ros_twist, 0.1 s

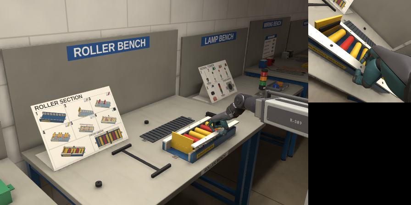R 631 -147 73, 0 0 -100, 100 1 0, 4, tips 18 30 105, 18 65 104, 7 33 70, -8 29 64, -17 31 56. Base. Camera -13 941 704, 66 -66 -35, -70 -71 1

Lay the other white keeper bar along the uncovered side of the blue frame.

twist: {linear: {x: 0.009, y: 0.004, z: -0.006}, angular: {x: -0.02, y: 0.11, z: 0.00}}
gripper: {position: 0.000}
thumb: {thumb_x: 0.000, thumb_y: 0.000, thumb_z: 0.000}
index: {index_x: 0.000, index_y: 0.000, index_z: 0.000}
middle: {middle_x: 0.000, middle_y: 0.000, middle_z: 0.000}
ring: {ring_x: 0.000, ring_y: 0.000, ring_z: 0.000}
little: {little_x: 0.000, little_y: 0.000, little_z: 0.000}
cmd_vel: {linear: {x: 0.000, y: 0.000}, angular: {z: 0.00}}
